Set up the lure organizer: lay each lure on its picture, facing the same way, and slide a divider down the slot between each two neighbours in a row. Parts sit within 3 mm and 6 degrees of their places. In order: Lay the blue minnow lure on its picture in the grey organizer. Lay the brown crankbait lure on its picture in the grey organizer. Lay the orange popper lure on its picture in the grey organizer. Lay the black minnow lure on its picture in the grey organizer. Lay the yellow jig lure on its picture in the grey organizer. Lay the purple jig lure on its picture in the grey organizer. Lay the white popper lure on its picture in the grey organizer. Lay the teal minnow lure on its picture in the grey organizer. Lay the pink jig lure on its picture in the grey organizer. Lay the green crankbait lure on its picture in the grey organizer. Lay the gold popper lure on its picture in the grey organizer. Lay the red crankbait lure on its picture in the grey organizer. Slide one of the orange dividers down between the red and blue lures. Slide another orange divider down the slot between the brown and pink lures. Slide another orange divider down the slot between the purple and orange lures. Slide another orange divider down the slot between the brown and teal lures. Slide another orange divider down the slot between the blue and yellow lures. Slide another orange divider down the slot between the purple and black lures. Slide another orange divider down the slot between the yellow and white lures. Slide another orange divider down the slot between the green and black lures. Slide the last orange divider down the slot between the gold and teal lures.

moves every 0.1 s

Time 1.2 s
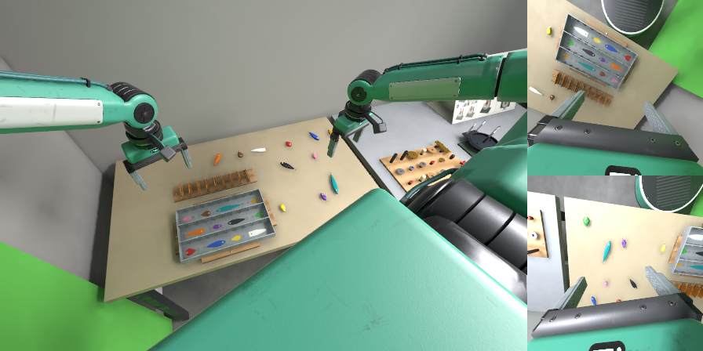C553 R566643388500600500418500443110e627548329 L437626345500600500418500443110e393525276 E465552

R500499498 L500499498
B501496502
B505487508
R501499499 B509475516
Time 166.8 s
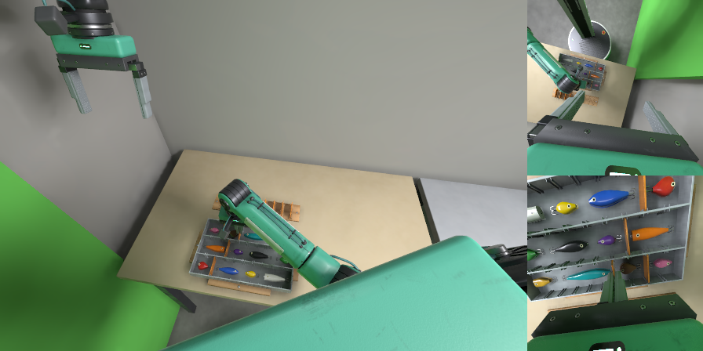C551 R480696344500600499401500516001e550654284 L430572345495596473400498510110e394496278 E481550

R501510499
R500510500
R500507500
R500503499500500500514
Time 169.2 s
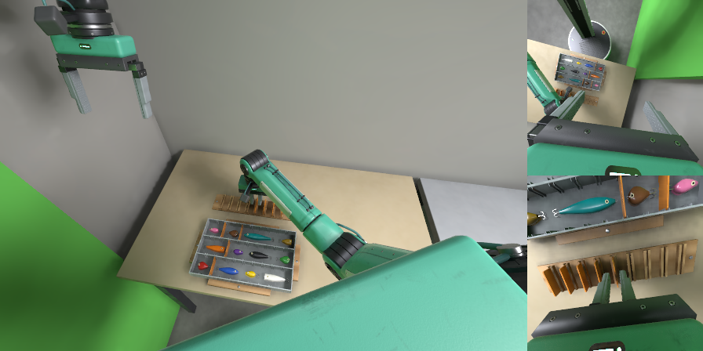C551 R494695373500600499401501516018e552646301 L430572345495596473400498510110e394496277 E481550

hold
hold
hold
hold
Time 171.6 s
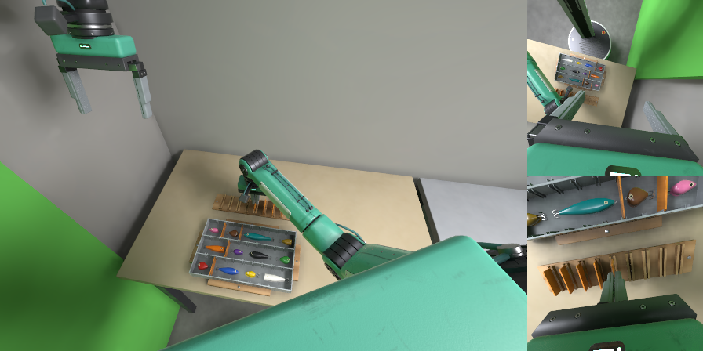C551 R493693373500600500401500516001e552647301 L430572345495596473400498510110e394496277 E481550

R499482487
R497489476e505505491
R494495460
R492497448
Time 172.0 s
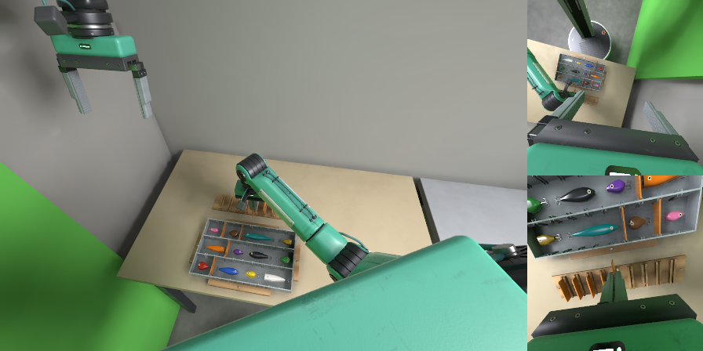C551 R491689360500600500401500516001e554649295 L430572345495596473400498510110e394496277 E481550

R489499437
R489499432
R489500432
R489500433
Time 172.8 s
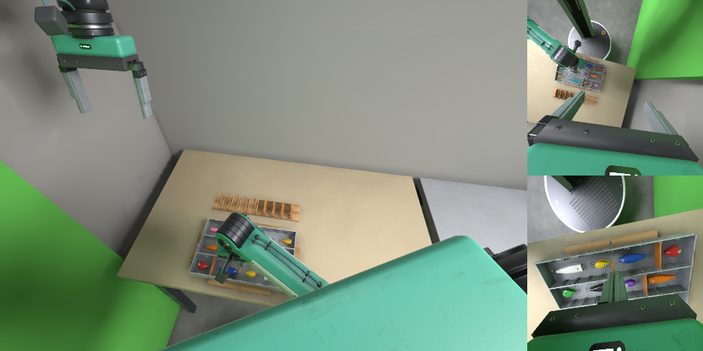C551 R483691313501600500401501517001e558658264 L430572345495596473400498510110e394496278 E481550

R499504488
R500502496
hold
hold
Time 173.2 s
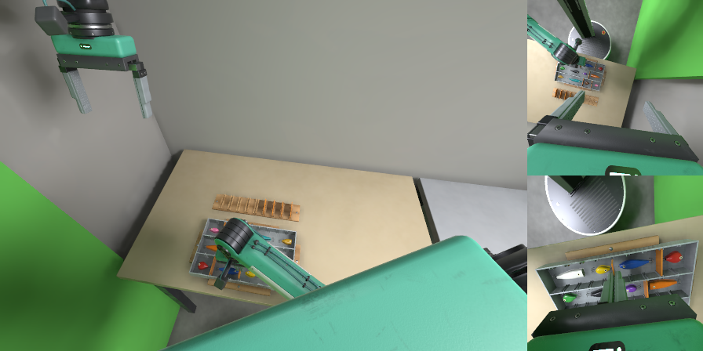C551 R482692311500600499401501517001e558659262 L430572345495596473400498510110e394496278 E481550

hold
hold
hold
hold
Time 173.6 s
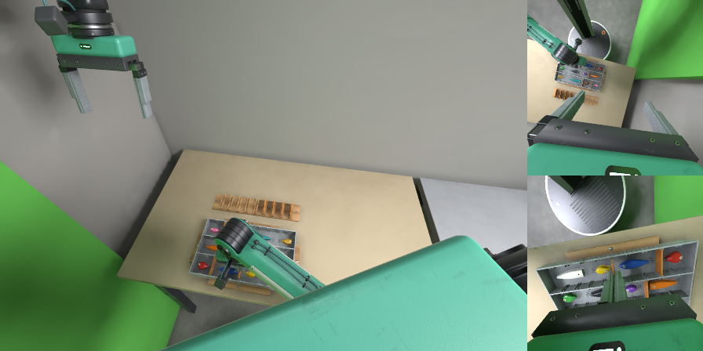C551 R482692311500600499401501517001e558659262 L430572345495596473400498510110e394496278 E481550

hold
hold
R500500499
R500501498
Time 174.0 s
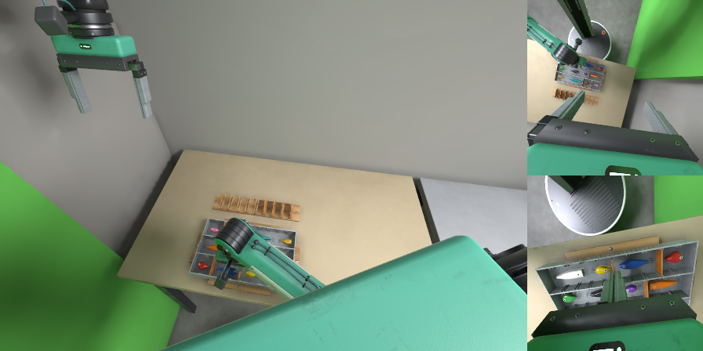C551 R482692311500600499401501517001e558659262 L430572345495596473400498510110e394496278 E481550

R501504498501499500500
R501505499
R501505499500500500500
R500504499
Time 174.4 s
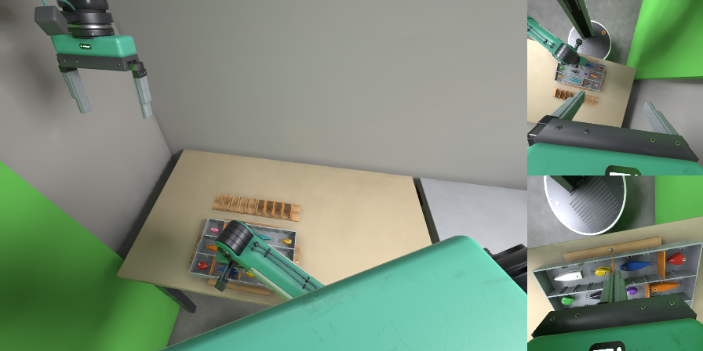C551 R482694311501600500401501517001e558659261 L430572345495596473400498510110e394496278 E481550

hold
hold
hold
R500503499
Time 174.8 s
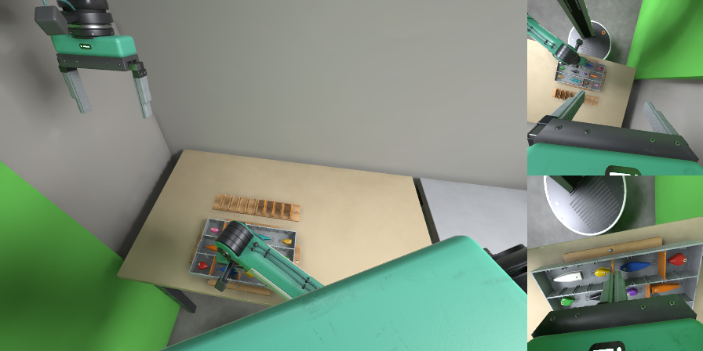C551 R482695311501600499401501517001e558659261 L430572345495596473400498510110e394496278 E481550

R501508499
R501510499
R501510500
R500507500
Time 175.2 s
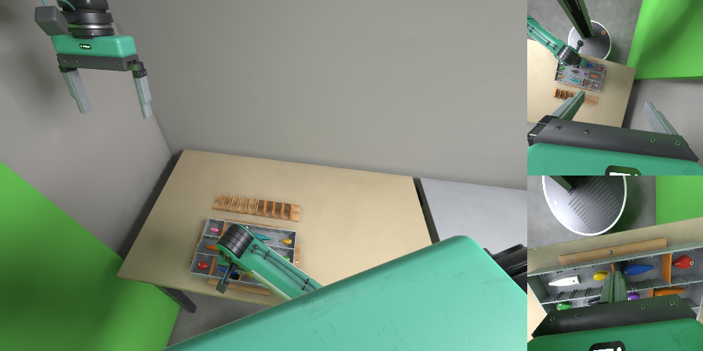C551 R483699311501600499401501517001e559659261 L430572345495596473400498510110e394496278 E481550

R500504499500500500514
hold
hold
hold
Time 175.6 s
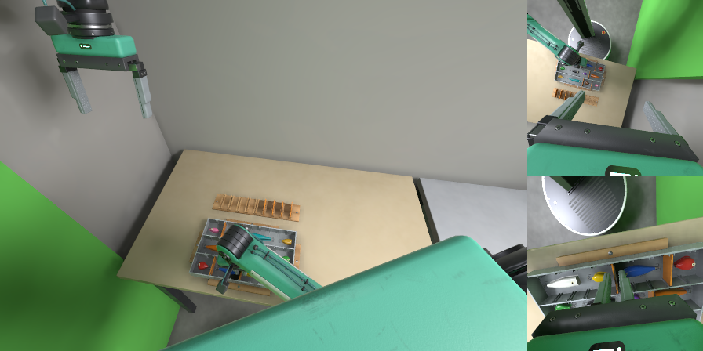C551 R482700310501600499401501517015e559659260 L430572345495596473400498510110e394496278 E481550

R501498500
R501494500
R501489500
R501485503
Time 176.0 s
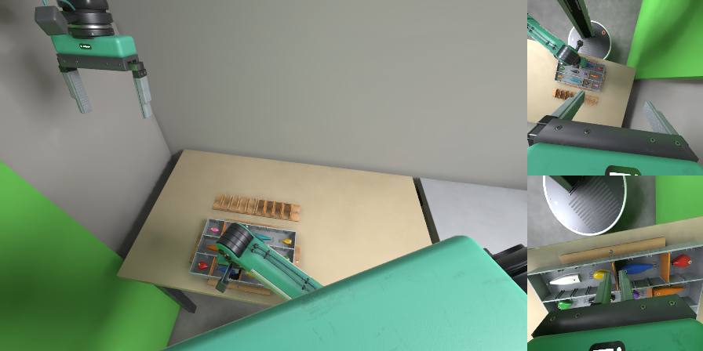C551 R483697311501600499401501517015e559659261 L430572345495596473400498510110e394496278 E481550

R503484509
R507489521
R511496533
R515499545
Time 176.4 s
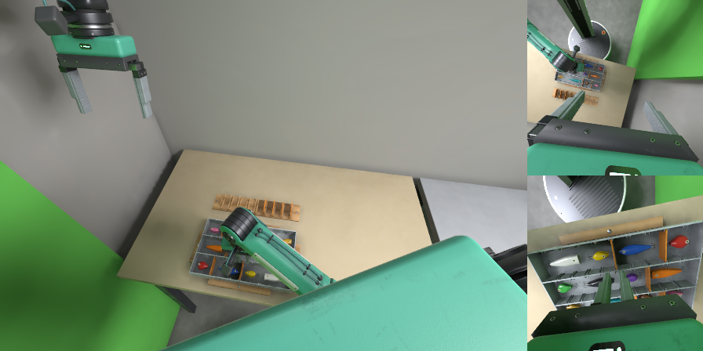C551 R486693322501600499401501517015e558658267 L430572345495596473400498510110e394496278 E481550

R518500553500500500503
R519499558e504491540
R519499559
R519499559
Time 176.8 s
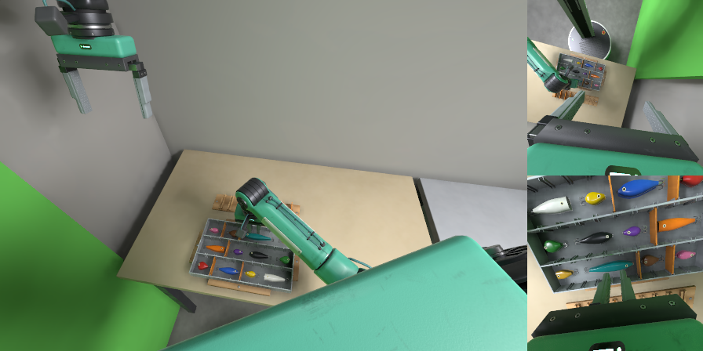C551 R494694347501600499401501517018e560655282 L430572345495596473400498510110e394496278 E481550

R518499558
R516500552
R514500544
R511502531
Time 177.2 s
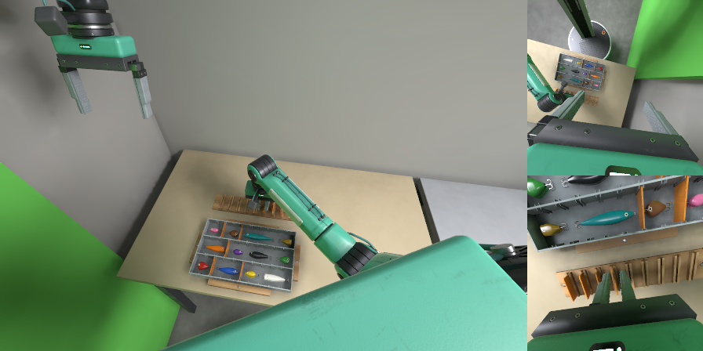C551 R501694368501600499401501517018e559649296 L430572345495596473400498510110e394496277 E481550

R507502519
R503502508
R501500502
hold
hold
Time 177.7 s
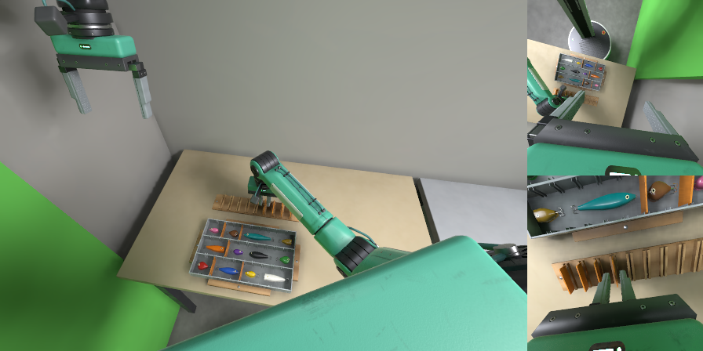C551 R502695372501600499401501517018e559648299 L430572345495596473400498510110e394496277 E481550

hold
R500502499
R501505500
R501508499
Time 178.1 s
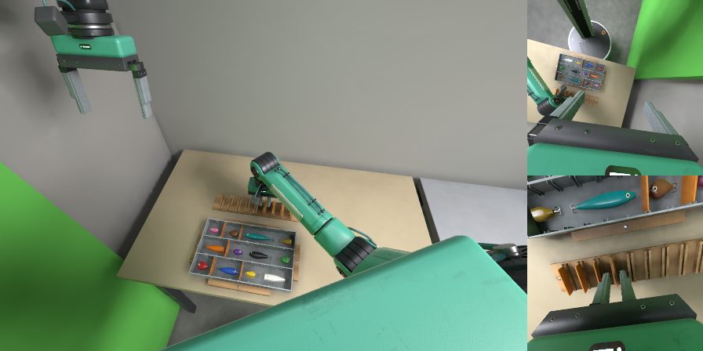C551 R502697372501600499401501517018e559648299 L430572345495596473400498510110e394496277 E481550

R500508499
R500506499501499501500
R500503499501499500482
R501501499500500500500
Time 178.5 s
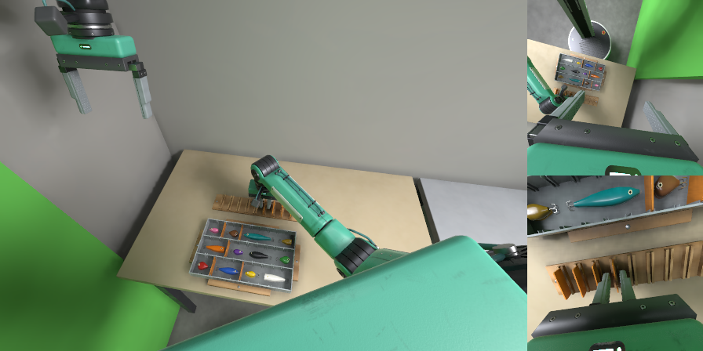C551 R502699372501600500401501516008e559648298 L430572345495596473400498510110e394496277 E481550

hold
hold
R500498499
R500493499
R500486499
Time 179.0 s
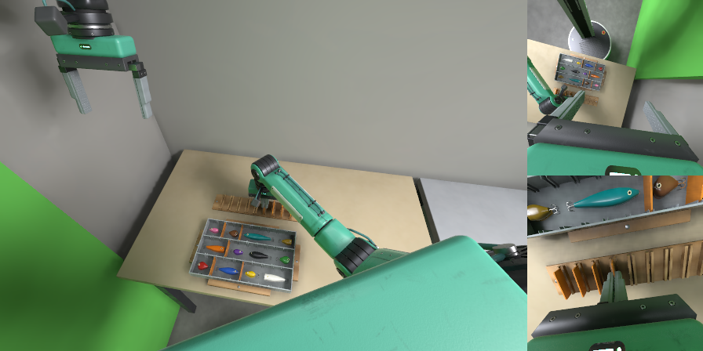C551 R502698372500600499401500516001e559648298 L430572345495596473400498510110e394496277 E481550

R500480498
R499478496
R496482487
R492489477
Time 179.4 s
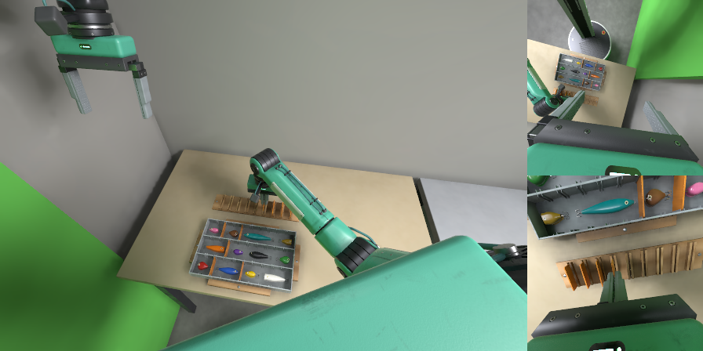C551 R501690370500600500401500516001e559648298 L430572345495596473400498510110e394496277 E481550

R487495463
R483498450
R480499441e498512469
R478499437e497512467
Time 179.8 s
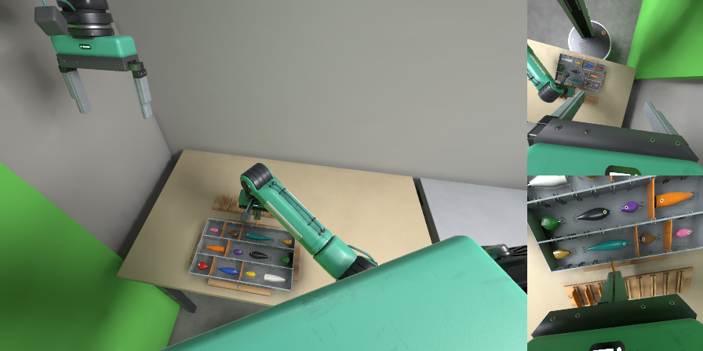C551 R494689350500600500401500516001e559653286 L430572345495596473400498510110e394496277 E481550

R480501442e495510468
R483503450499501500500e494508472
R487505464
R492505477
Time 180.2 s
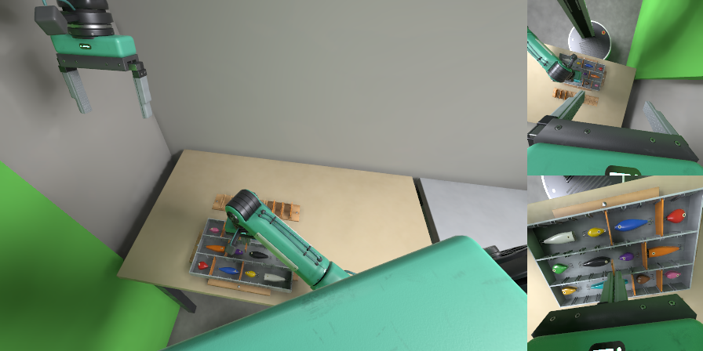C551 R486690330500600499401500517001e558657274 L430572345495596473400498510110e394496278 E481550

R497504488
hold
hold
hold
hold
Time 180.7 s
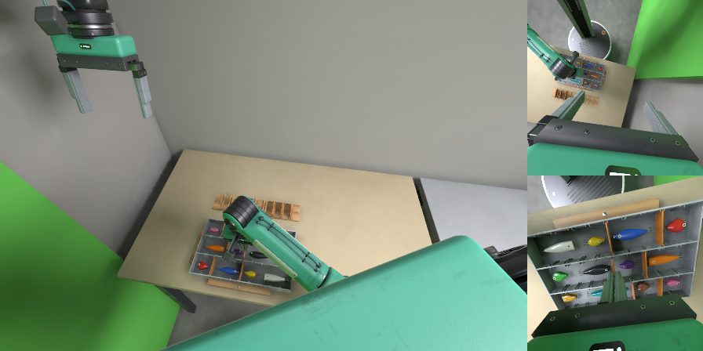C551 R486692327500600499401500517001e557657272 L430572345495596473400498510110e394496278 E481550

hold
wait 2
R500501499
R500502498501500500500
R500503498
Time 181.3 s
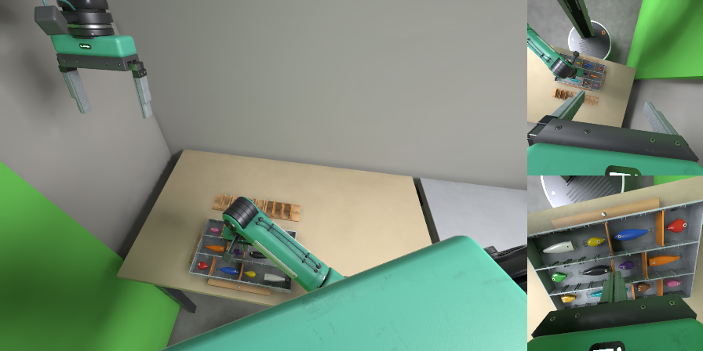C551 R485692327500600500401500517001e557657272 L430572345495596473400498510110e394496278 E481550

R500505499
R500505499
R501504499
R501502499
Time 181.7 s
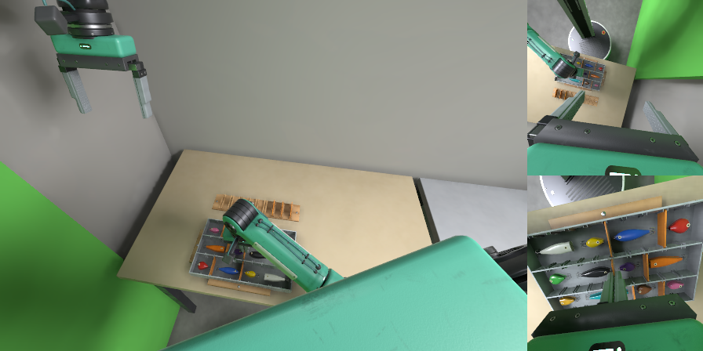C551 R485695327500600500401500517001e558657271 L430572345495596473400498510110e394496278 E481550

hold
hold
R500503499
R500508499
R501510499
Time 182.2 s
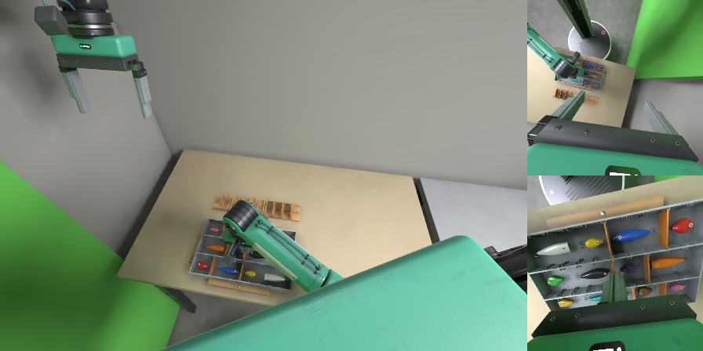C551 R485696327500600500401500517001e558657271 L430572345495596473400498510110e394496278 E481550

R501509499
R501507500
R500504500500499500514
hold
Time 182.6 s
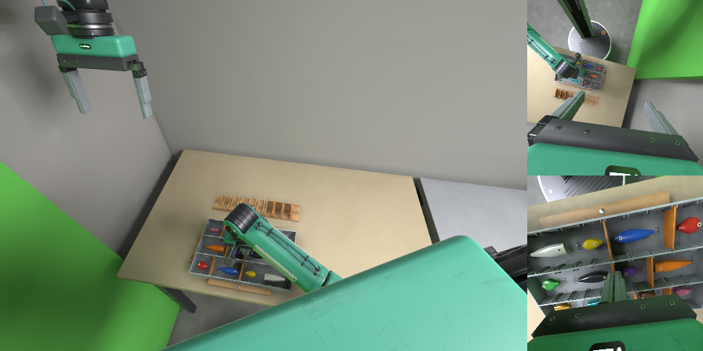C551 R485700327500600500401500516007e558657271 L430572345495596473400498510110e394496278 E481550

hold
hold
R501498499
R501494499
R501489499
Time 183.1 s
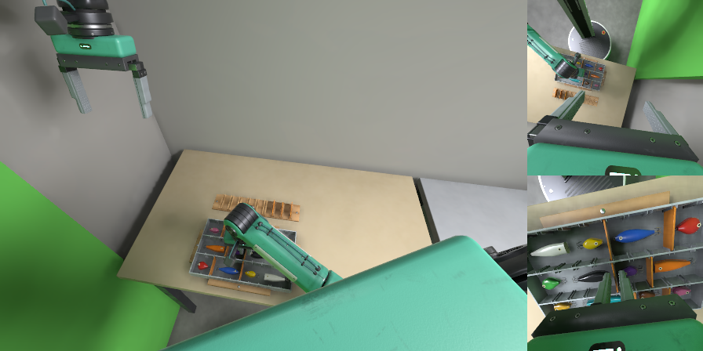C551 R485699327500600500401500516015e558657271 L430572345495596473400498510110e394496278 E481550

R502485503
R505484508
R511490518
R517495529
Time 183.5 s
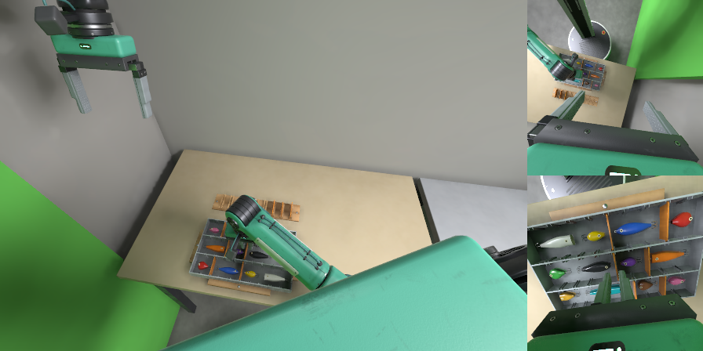C551 R488694331500600500401500516015e559657274 L430572345495596473400498510110e394496278 E481550

R524498542
R528500548500500500503
R530499552
R531499553
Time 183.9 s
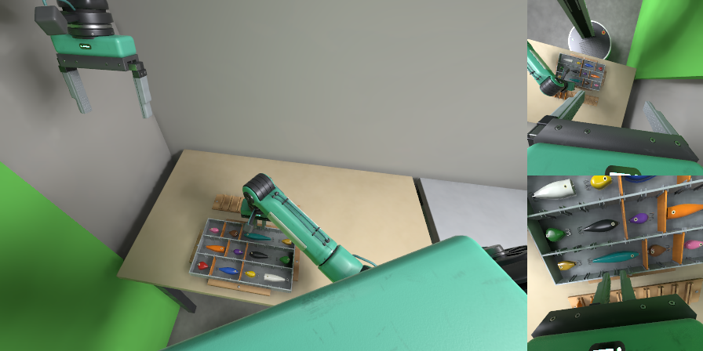C551 R499693351500600499401500516018e562654285 L430572345495596473400498510110e394496278 E481550

R528500547
R524501540
R517502529e505490521
R510502518
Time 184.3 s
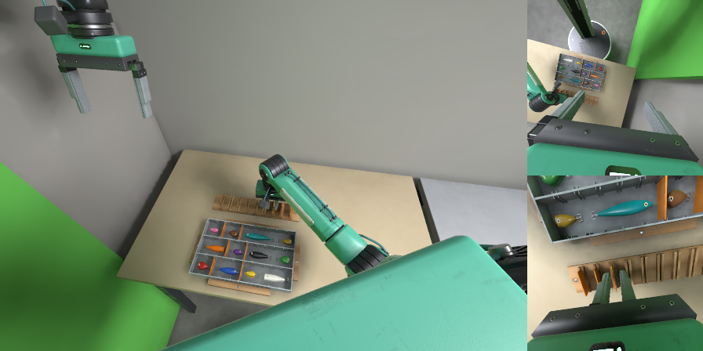C551 R509694368500600499401500516018e566649295 L430572345495596473400498510110e394496277 E481550

R505501508
hold
R500499499
hold
hold
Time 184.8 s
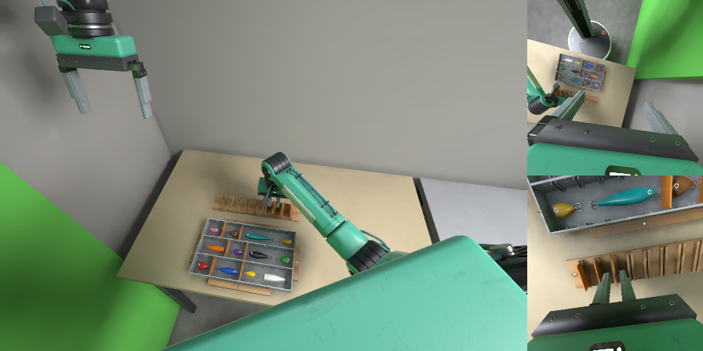C551 R510695370500600499401500516018e566649297 L430572345495596473400498510110e394496277 E481550

R500502499
R500505499
R500508498
R500509498
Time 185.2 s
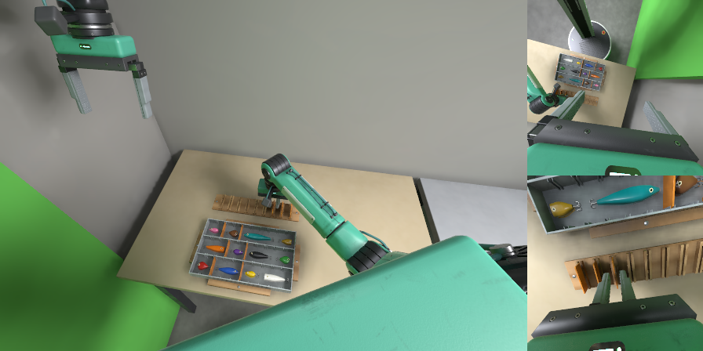C551 R510697370500600499401500516018e566649296 L430572345495596473400498510110e394496277 E481550

R500507499500501500500
R500503499500501500482
hold
hold
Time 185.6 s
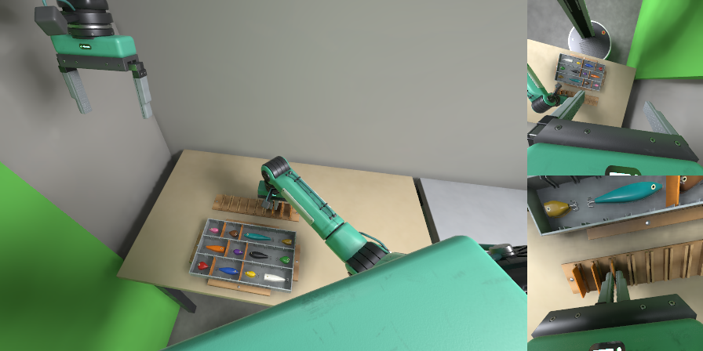C551 R510699370500600499401500517002e566649296 L430572345495596473400498510110e394496277 E481550

hold
R501498499
R501493499
R500487499
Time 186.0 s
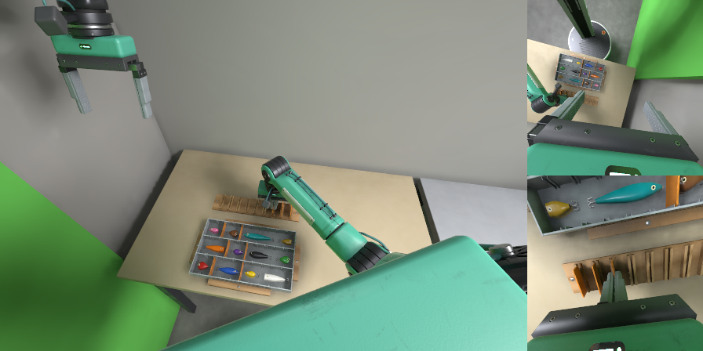C551 R510698370500600499401501517001e566649296 L430572345495596473400498510110e394496277 E481550

R500480498
R499477495
R498482485
R496489473
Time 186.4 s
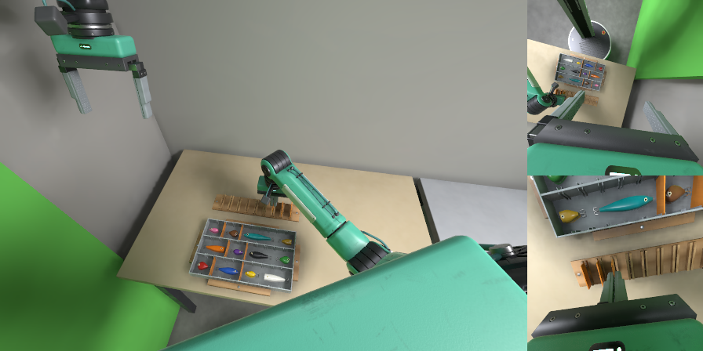C551 R510690368500600500401500517001e567649295 L430572345495596473400498510110e394496277 E481550

R493495459
R489497446
R488499437
R488499434
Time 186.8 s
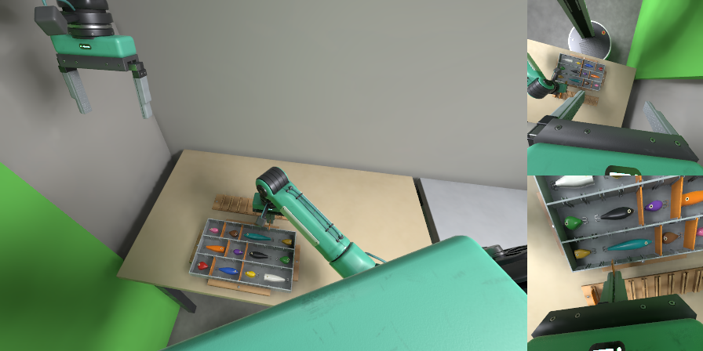C551 R506689347500600500401500517001e569654282 L430572345495596473400498510110e394496277 E481550

R488500432
R488500435e505506463
R490502441
R492503449
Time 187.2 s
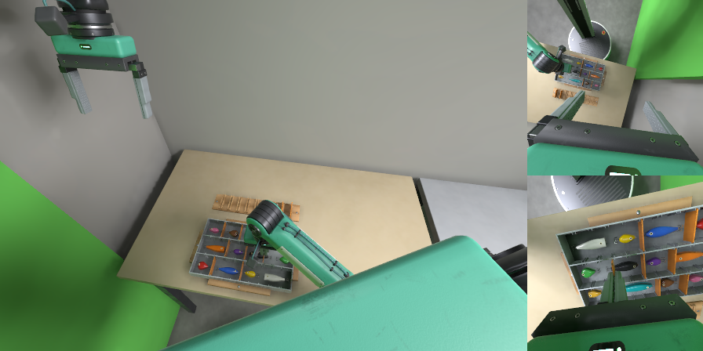C551 R500690317500600500401500517001e572658261 L430572345495596473400498510110e394496278 E481550

R494504463
R496505477
R498504488
R499502495
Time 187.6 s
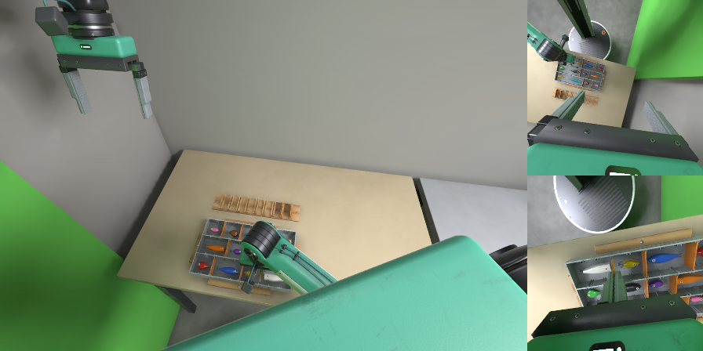C551 R498692309501600500401501517001e572658257 L430572345495596473400498510110e394496278 E481550

hold
hold
hold
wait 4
R500500499
